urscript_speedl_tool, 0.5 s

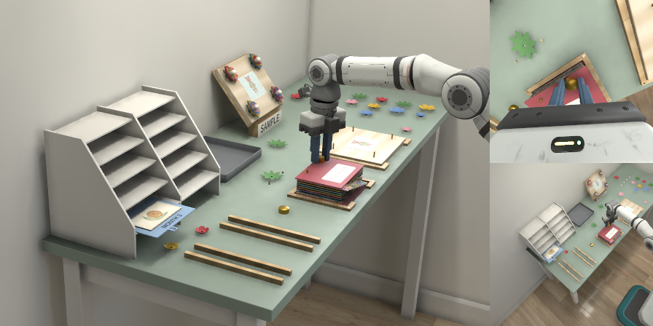R 210 760 1838, 0 100 0, 82 0 57, 24. Base. Camera 823, 1 39 92, 100 -3 0

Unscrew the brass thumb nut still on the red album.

speedl(in_tool([0.001, 0.000, 0.000, 0.00, 0.00, 0.07]), a=5)
rq_move(165)
set_base([0.000, 0.000, 0.000])
